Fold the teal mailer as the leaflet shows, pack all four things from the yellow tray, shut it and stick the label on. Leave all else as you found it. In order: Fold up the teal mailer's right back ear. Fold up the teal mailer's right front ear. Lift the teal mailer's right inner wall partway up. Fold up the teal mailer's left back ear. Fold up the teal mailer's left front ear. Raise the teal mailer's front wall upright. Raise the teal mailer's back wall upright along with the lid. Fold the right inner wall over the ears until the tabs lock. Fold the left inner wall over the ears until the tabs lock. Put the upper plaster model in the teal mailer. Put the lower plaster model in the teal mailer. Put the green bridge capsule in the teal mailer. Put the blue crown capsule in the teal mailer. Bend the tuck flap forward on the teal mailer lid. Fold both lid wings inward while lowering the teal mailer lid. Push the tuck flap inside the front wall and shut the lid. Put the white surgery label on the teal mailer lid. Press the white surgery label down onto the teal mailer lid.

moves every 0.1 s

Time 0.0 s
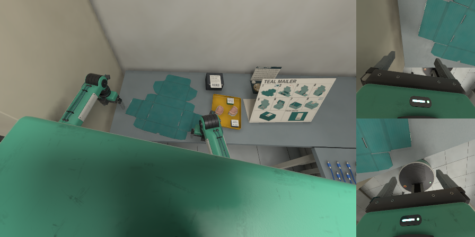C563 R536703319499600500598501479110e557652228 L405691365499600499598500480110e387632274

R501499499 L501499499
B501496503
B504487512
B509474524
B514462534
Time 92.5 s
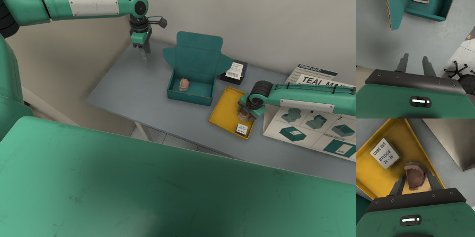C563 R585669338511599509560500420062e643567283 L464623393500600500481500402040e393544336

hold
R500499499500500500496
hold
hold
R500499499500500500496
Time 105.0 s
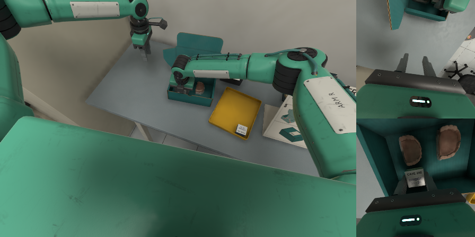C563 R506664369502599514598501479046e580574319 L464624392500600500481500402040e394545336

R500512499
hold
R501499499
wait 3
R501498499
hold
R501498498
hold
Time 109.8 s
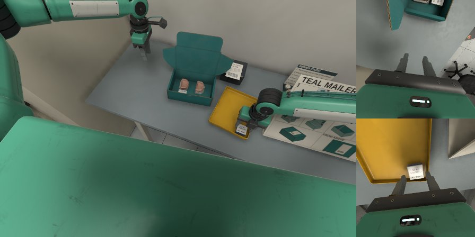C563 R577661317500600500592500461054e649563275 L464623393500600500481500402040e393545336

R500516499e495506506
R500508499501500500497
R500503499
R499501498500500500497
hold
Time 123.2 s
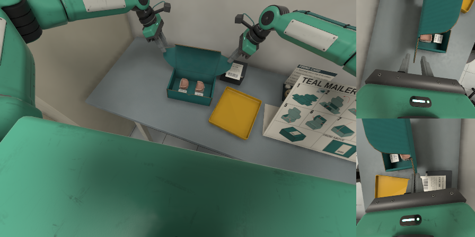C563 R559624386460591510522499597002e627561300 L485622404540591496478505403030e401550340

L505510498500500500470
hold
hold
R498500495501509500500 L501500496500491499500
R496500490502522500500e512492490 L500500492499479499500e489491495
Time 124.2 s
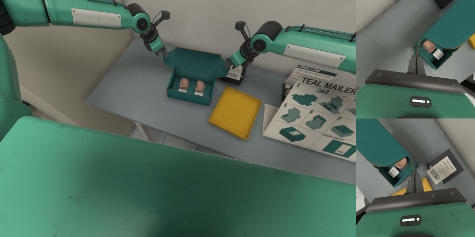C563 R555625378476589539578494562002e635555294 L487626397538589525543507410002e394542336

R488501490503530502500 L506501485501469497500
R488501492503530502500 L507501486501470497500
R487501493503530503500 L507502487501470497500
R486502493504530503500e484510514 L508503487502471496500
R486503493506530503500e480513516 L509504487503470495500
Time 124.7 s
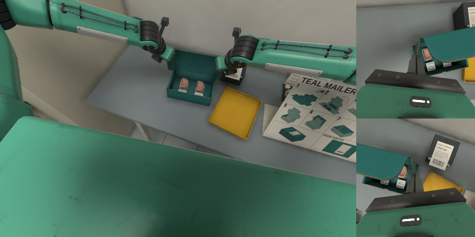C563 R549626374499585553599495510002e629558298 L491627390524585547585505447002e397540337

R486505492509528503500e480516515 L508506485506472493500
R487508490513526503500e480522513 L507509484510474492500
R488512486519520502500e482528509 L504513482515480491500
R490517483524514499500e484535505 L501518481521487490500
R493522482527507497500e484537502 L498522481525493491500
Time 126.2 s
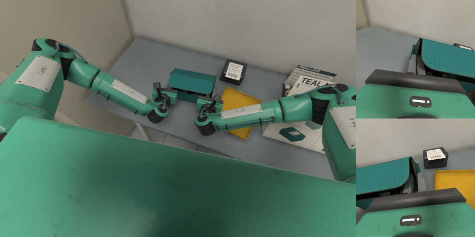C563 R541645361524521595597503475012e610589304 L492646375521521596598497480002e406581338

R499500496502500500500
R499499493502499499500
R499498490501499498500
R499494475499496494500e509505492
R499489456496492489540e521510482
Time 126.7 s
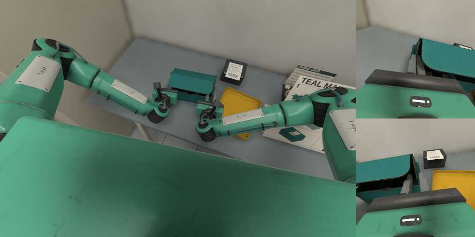C563 R541644353521520596598497480020e611591302 L492646375521521596598497479002e407581338

R503485458490486485540e531493483
R509484477483481482540
R513485496479478481525
R515486504476477481500e533427496
R515486506475478481500e527423495
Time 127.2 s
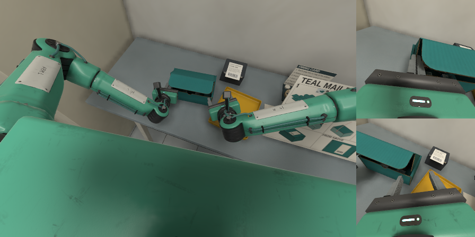C563 R546637346497549587591465523072e629571297 L492646375521521596598497480002e406581338

R515485505475478482500e524434487
R514485506474478482500e517442486 Le501501500
R511486506474478482500e503445494
R504485510475478482500e489447505
R497486513475478482500e472448516
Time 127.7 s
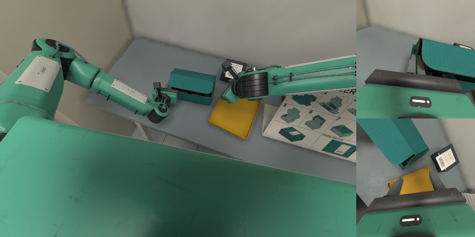C563 R551630350491585553557461572072e634539294 L492646376520521596598497480002e406581338

R488485517475479482500e461462525
R479485520475479481500e453477531
R465489519479482486500e446490535
R451495517486488491500
R449508514493494495500
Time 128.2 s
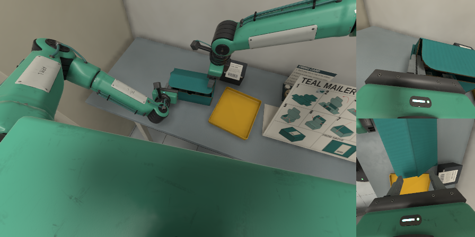C563 R534625361504598519523480595072e608527309 L492646375521521596598497480002e406581338

R456521510
R473520505e472517515
hold
R500501499
hold
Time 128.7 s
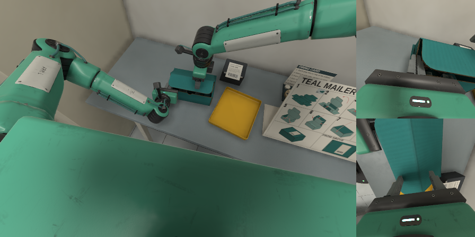C563 R524631363504598518522481596072e596533316 L492646375520521596598497480002e406581338

hold
hold
R501499498
R502499498
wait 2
L499500497501500500518
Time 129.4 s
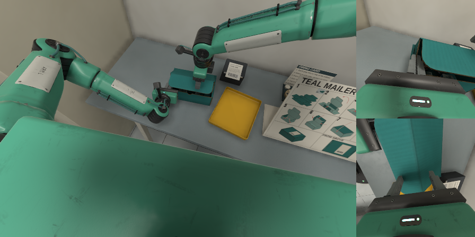C563 R525631363504598519523481596072e596533316 L492646375521521596598497480002e406581338

L498500494502500500500e496508496
L498498491502501500500e492509494
L496496487501502502500e489505494
L487491471501506508500e478499490
L478486460500509512540e463493484
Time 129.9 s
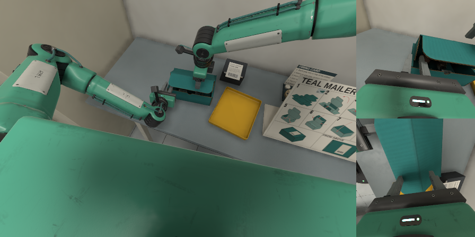C563 R525631363504598518523481596072e596533316 L490645371522520595597500477020e400583334

R501499498 L468484483488507513540
L464484515474502513529
L471485535469498510500e464448487
L481489539470497507500
L491491542471496505500
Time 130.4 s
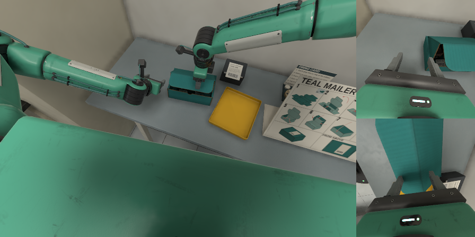C563 R525631363504598518523481596072e597533316 L474638375520560577594509468070e381562327

L502492545472496505500
Re499503501 L510493547473496506500e533473523
L514493549473496506500e537494524
L517495547472496506538e547503527
L526501541473496505500
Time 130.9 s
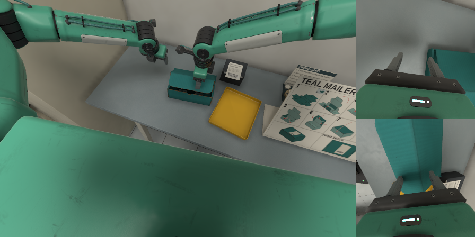C563 R525631363504598518523481596072e597533316 L477635401508592539596503472078e396552338

L537507534476496505500
L547517520480497504500
L553525507485498503500
L554531498489499503500e576529507
R500500499501500500491 L551534494491499503500e575529500
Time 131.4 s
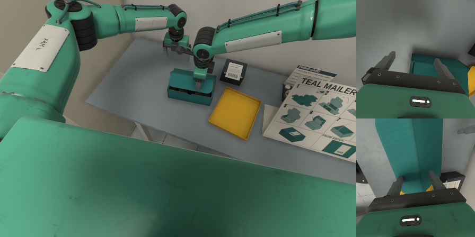C563 R525631362504598518523481596072e596533315 L502644411501600505597500476108e435562348

R501503500502500500500 L540535487495499502500
R501505502505500499493 L527533480
R501507502510500497500 L510521476
R499506501516500496496e487494503 L499507476
R500506501519500495500 L495499484
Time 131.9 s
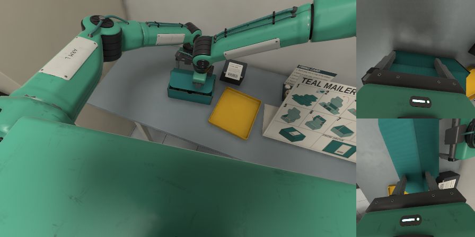C563 R525634363507596529522470593052e594532316 L514658403500600500597500477108e445570347

R501504504520500495496
R502504506520500495500
R503505507519500495494e492518506 L500500498
R503505507518500495500e500526505
R502505507516500496500e503531504
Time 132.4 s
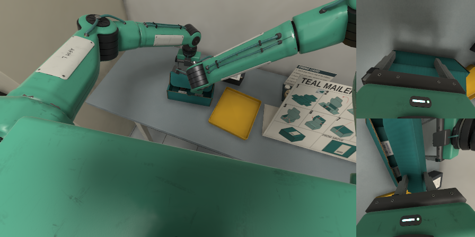C563 R526636366514577563517436575043e590536318 L514658401500600501597500478108e445570347

R502504505510501498500e503521502
Re501510501
hold
hold
R500506496500499500504
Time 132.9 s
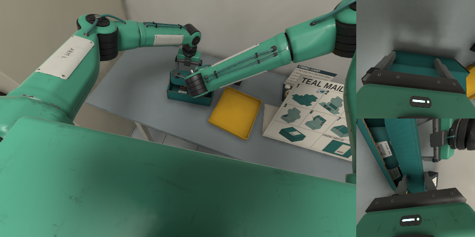C563 R526637367516571569517429569043e590541319 L514657401500600501597500478108e444569347

R500512492500497500507
R500515490
R500514491500500499497e502518501
R499511492e501518501
R499509491499500500507
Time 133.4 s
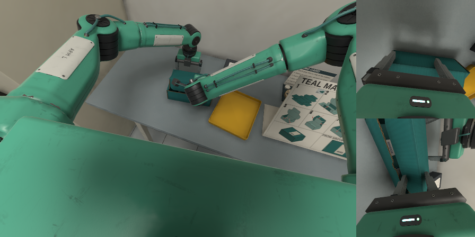C563 R525644363514570570515429569048e591548319 L514658401500600501597500477108e444570347

R498507488
R498505485
R498508487
R499512491
R499516494e502520499
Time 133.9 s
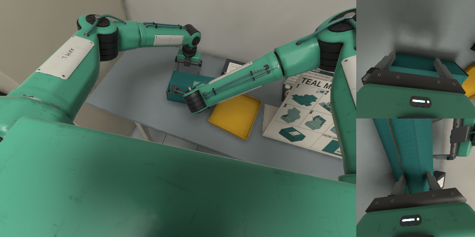C563 R524647358514570570515429569057e590552319 L514658401500600500597500477108e444570347

R499518494e504526498
R500518496e503524498
R501516497e500517499
R501508499e500509499
hold
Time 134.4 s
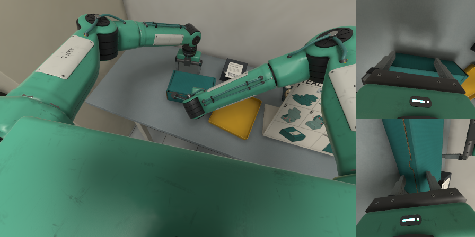C563 R524655357514571570515429569058e591561319 L514657401500600500597500477108e444569347

hold
hold
R500506498
R500510498
R500509498
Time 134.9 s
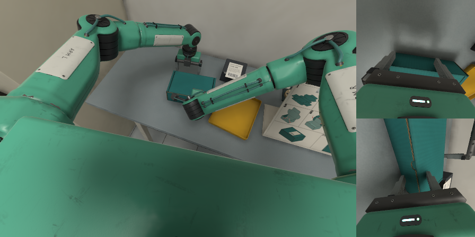C563 R524657356514571569515429569058e591563319 L514658401500600500597500477108e444570347

hold
hold
R500494499 L501497502
R500486497 L502494506
R498473489 L502484507
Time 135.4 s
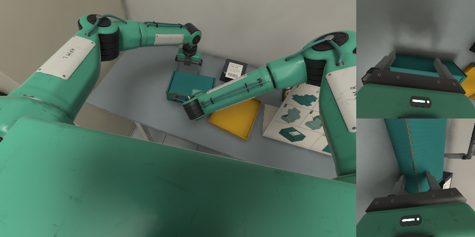C563 R524656356514571569515429569057e591562318 L514657402500600500597500477108e446570347

R498463482500500500473e504477500 L501473507500502500500
R506454490502501499500e510468499 L496467502499511499500
R518453505503502499500e518465494 L491469497498520499460
R534466518505504499500e528474489 L488476495498527499460e486487501
R548483525506505498500e532486487 L488484494498530499460e488491501
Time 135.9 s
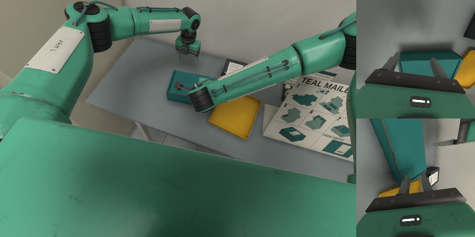C563 R531635356517568572516426566030e600547316 L511642403501600498588498453074e441562348

R555495528507506498500e533496485 L488489494497531498460e489496500
R555499529508506498500e538510482 L487491494497530498460
R555501528508505497500e536517481 L486491494498530499464
R553505526507505497500 L486492493498531499500
R544518521506504498500e525531484 L487492493497531499500e497502501
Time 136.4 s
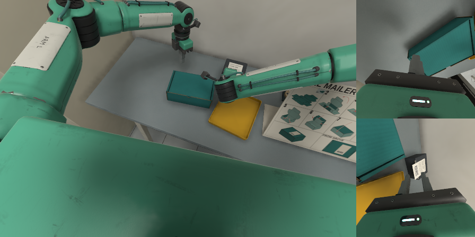C563 R557634370526558577518418555030e618550307 L505638401501600493553494416000e433559348

R533530515505503498500e515537489 L486493493497531499500e493501499
R518524507503502499500e504524496 L486494494497530498500e494500500
R504508502e498508501 L485493495498530498500e494499500
L485493494498531498500e493498499
L486493494498529499500
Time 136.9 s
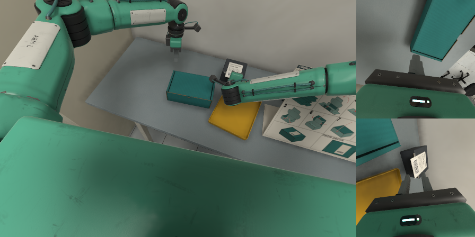C563 R568644376530553579519415549030e622560304 L497635397498599488493488401000e427558347

L491496496498518500500
hold
L500499499500501500500
R500499499
hold
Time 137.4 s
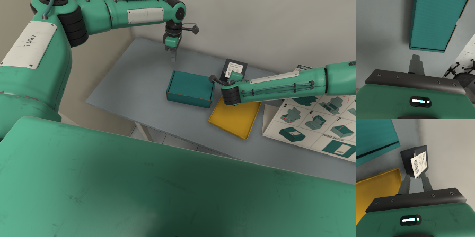C563 R568644376530553579519415549030e622560304 L495634397497599487477486404000e426558347

hold
hold
R499498500
hold
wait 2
R505513507512499496500e498532497
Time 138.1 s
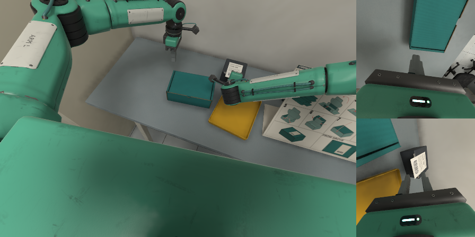C563 R568644376530553579519415549030e622560304 L495634397497599487477486404000e426558347

R509524516522499492500e494558494
R511524519518499493500e494551493
R509512521e495526496
R507505516503500499500e495511500
R504502510501500499470
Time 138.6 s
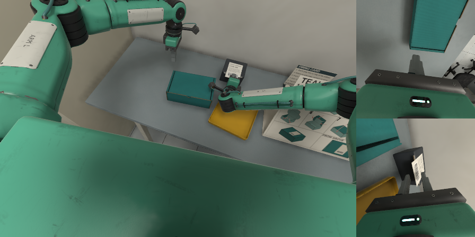C563 R573652386533531589511405529030e619578302 L495634397497599487477486404000e425558347

hold
R500500501 L500499499
hold
R500499499
hold
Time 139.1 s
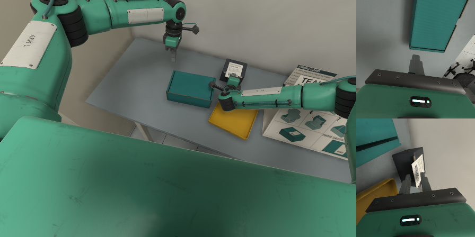C563 R573653387533531589511405529016e619578302 L495634397497599487477486404000e426558347

hold
hold
R500505498
R499502496
R498496493
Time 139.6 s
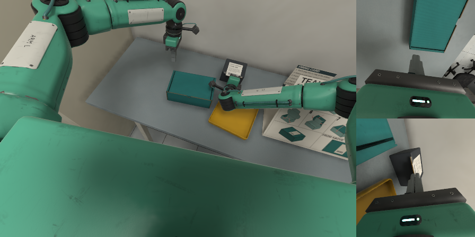C563 R573651388533529590510404527000e619578302 L495634397497599487477486404000e426558347

R495484486
R492472478e511483497
R491463476e512478497
R492464478e510481497
R495477487e506489498
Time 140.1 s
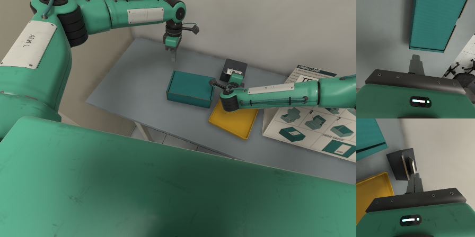C563 R570639379533531589510405529000e625570301 L495633397497599487477486404000e426558348

R499491496e501496500
hold
hold
R481487495501498500500
R462477491501497501500
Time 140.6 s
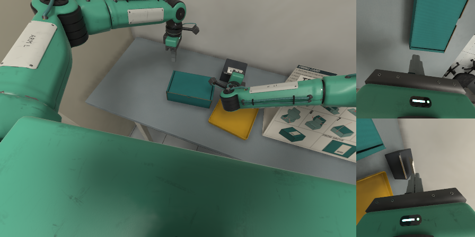C563 R567634377532531590510405529000e624568301 L495634397496599487477486404000e425558347

R448481489500496500500e474499519
R442493489500496500500e464505523
R440499488500496500500e461510522
R440500488500496500500e458513520
R440500487500495500500e457512518
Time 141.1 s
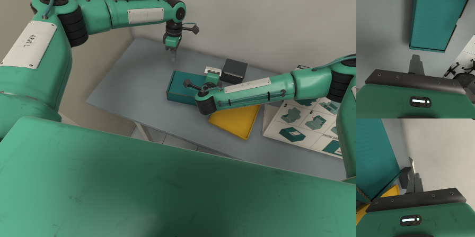C563 R537629371525531592508405530000e606571311 L495634397497599487477486404000e426558347

R444500488500495500500e459513514
R465500492e475508508
hold
R501499499
hold
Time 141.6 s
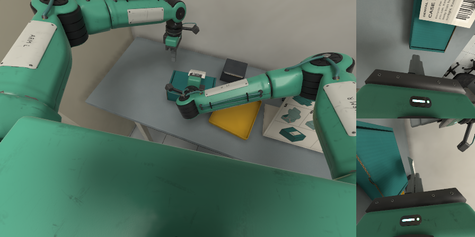C563 R522629368522531593507405530000e595574315 L495634397497599487477486404000e426558347

hold
hold
R501512498
R502525498500501500500
R502527498
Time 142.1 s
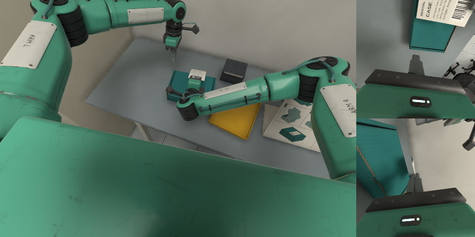C563 R522635367522531592507405530000e594578315 L495634397497599487477486404000e426558347

R501519499e495511498 L503500497
R501514498e495507499 L518504490
R500511497 L533509483
R500511495 L542512479
R499511493 L543512478
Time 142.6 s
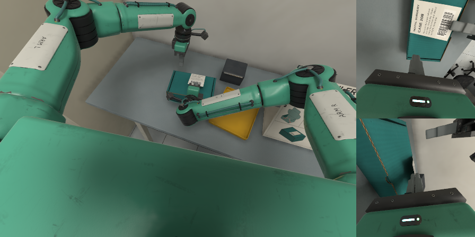C563 R522643367522531592507405530000e592583314 L507638391496599487477486404000e434560348

R498511491 L542511479500499500500e533508500
R498510490 L539514479e533508499
R499506493 L530523482
L518531485
L508526492
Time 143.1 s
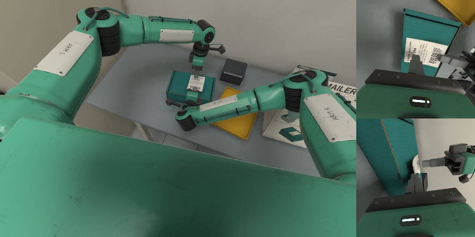C563 R521648364522531592507405530000e591586313 L524648382496599486478486403000e447567348

L502517496
L500507499
hold
hold
R499498497500500500510
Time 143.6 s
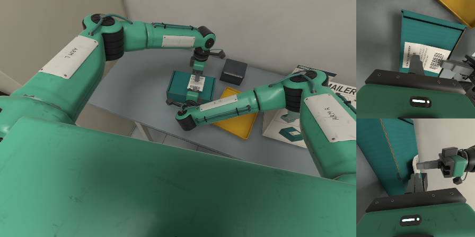C563 R522648364522531592507405530000e591586313 L525652382496599487478486403000e449569348

R499497495500500500509
R497498491
R497499488
R497498487
R498496487500500500492e498499501
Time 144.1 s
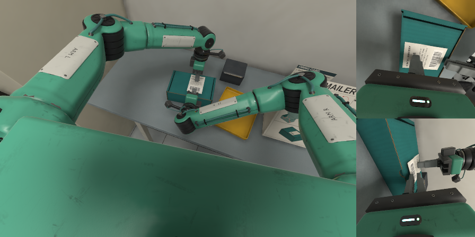C563 R520647360522531592507405530008e591587313 L525652382496599487478486403000e449569348

R500490498497500501500
R504485513493501502500
R507490525489501503500
R508502530487500503500
R508513530488499503500e507492500
